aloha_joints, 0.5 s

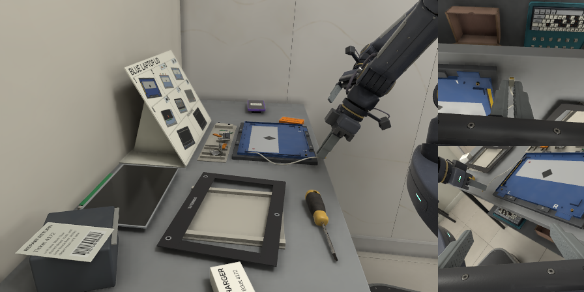R joints 47 9 3 115 42 71 70, 361 -287 139, 35 78 -52, 74 -57 -35, 110. L joints -39 35 -1 120 -67 37 100, 415 23 50, 44 6 -89, -12 99 0, 7. Torso joints 435. Base. Camera 427 888 396, 28 -88 -37, -95 -31 1
[-0.673, 0.604, -0.009, 2.099, -1.170, 0.642, 1.738, 0.06, 0.824, 0.164, 0.052, 2.014, 0.729, 1.239, 1.223, 1.00, 0.435, 0.000, 0.000, 0.000]

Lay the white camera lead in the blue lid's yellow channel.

[-0.750, 0.669, 0.045, 2.010, -1.047, 0.743, 1.774, 0.06, 0.824, 0.164, 0.052, 2.014, 0.729, 1.239, 1.223, 1.00, 0.435, 0.000, 0.000, 0.000]
